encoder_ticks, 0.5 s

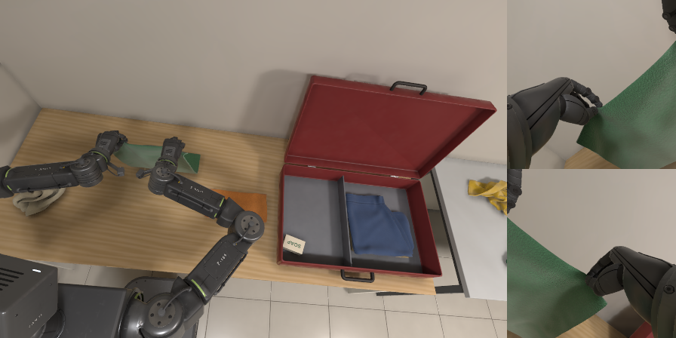R joints 72 40 -74 115 15 -77 73, 601 -101 1113, 50 1 -87, 87 2 50, 0, tips 14 41 100, 13 53 105, 3 51 106, -10 44 102, -23 46 92. L joints 81 37 -85 114 17 -78 82, 601 80 1112, 50 -1 -87, -87 1 -50, 0, tips 14 -42 101, 25 -46 105, 2 -48 106, -11 -41 102, -23 -43 92. Torso joints 788. Base. Camera 120 -328 1965, 45 -7 -89, 7 -99 12
2862,2498,1211,3361,2223,1168,2882,0,14,41,100,13,53,105,3,51,106,-10,44,102,-23,46,92,2967,2468,1085,3344,2243,1163,2978,0,14,-42,101,25,-46,105,2,-48,106,-11,-41,102,-23,-43,92,788,0,0,2048

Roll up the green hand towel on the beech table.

2816,2541,1143,3467,2211,1121,2950,0,17,59,90,16,33,98,4,42,101,-10,44,102,-23,46,92,2958,2496,983,3451,2243,1117,3070,0,17,-63,88,17,-31,98,4,-37,101,-11,-41,102,-23,-43,92,788,0,0,2048
